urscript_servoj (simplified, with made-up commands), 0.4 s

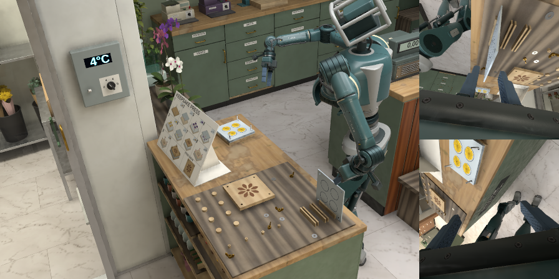R joints 92 34 -95 74 -54 74 -160, 526 -93 1069, -16 55 -82, 19 -80 -57, 110. L joints 15 136 -140 104 31 74 -3, -92 495 1060, 49 -29 -82, 51 86 0, 35. Torso joints 474. Base. Camera -448 1700 2034, 52 -67 -54, -82 -57 -9
right: servoj([1.6071, 0.5926, -1.6627, 1.2968, -0.9436, 1.2884, -2.7843])
right: rq_move(0)
left: servoj([0.2565, 2.3803, -2.4372, 1.8165, 0.5450, 1.2830, -0.0451])
left: rq_move(174)
set_torso([0.474])
set_base([0.000, 0.000, 0.0000])

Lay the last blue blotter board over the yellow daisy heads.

left: servoj([0.2566, 2.3721, -2.4216, 1.8369, 0.5535, 1.2534, -0.0474])
set_base([0.000, 0.000, 0.0002])
